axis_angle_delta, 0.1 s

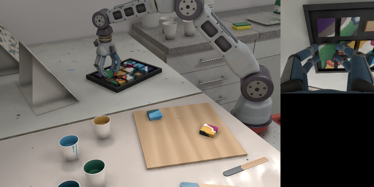R 849 -389 952, 0 0 -100, -91 -41 0, 44, tips 18 -30 146, 18 30 147, -18 30 146, -18 -30 146. Camera 1116 844 1484, -29 -84 -47, -94 34 -5

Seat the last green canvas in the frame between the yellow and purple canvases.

position: 0.1 -0.1 -0.4; rotation: -0.09 -1.00 -0.01 0.4; gripper: 3.0; thumb: 0.0 0.3 -0.1; index: 0.0 -0.6 -0.1; middle: 0.0 -0.5 -0.1; ring: 0.0 0.5 -0.1
